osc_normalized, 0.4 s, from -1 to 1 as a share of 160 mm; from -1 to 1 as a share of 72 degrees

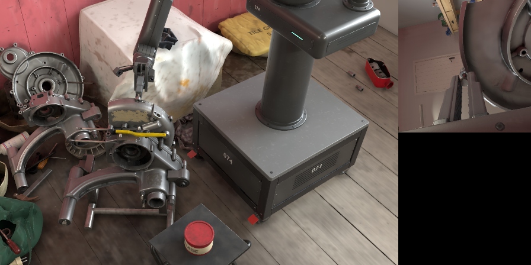R 511 -176 514, 59 81 0, 6 -4 -100, 11. Camera 1117 965 1606, -43 -57 -70, -81 58 3

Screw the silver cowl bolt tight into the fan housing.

[0.001, 0.000, -0.002, 0.324, 0.452, 0.006, 1.00]
